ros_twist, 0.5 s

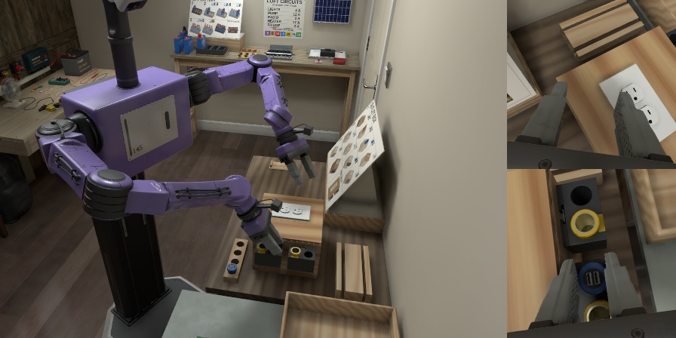R 559 47 143, 50 26 -82, 45 -89 -1, 29. L 507 278 233, 63 -13 -77, -21 -98 0, 49. Base. Camera 1010 -668 934, -51 68 -54, 80 60 1

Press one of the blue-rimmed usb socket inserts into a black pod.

right_twist: {linear: {x: 0.000, y: 0.001, z: 0.005}, angular: {x: 0.00, y: 0.00, z: 0.00}}
right_gripper: {position: 0.019}
left_twist: {linear: {x: 0.000, y: 0.000, z: 0.000}, angular: {x: 0.00, y: 0.00, z: 0.00}}
left_gripper: {position: 0.049}
cmd_vel: {linear: {x: 0.000, y: 0.000}, angular: {z: 0.000}}
